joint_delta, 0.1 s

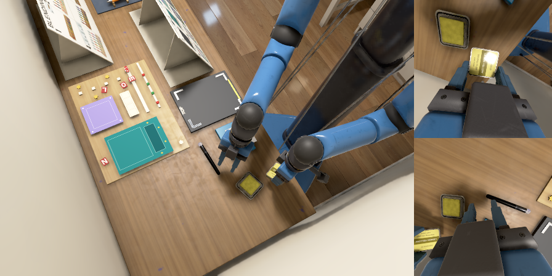R joints -38 8 89 -1 -75 4, 464 85 68, 30 22 -93, 57 -82 -1, 36. L joints -5 -18 120 0 -102 -66, 318 196 78, 0 0 -100, -94 -33 0, 63. Torso joints 786. Base. Camera 720 302 1022, -23 -32 -92, -89 45 6

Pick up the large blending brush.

R485531469433443732500 L502500499502501498490 B500500500
